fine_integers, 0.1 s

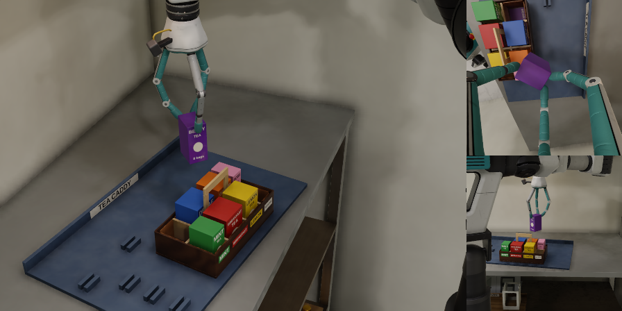R 438 -462 225, 0 0 -100, 32 -95 0, 43, tips 0 -53 200, 13 8 200, -13 8 199. Base. Camera 445 659 869, -7 -83 -55, -100 9 0
43800,-46209,22470,-30985,-5098,13,4345,0,-5329,19976,1308,804,20021,-1347,813,19927,0,0,0

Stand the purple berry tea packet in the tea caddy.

46188,-38796,25324,-29754,-10010,27,2844,0,-4708,19959,1100,395,19927,-1122,312,19785,7,-13,0
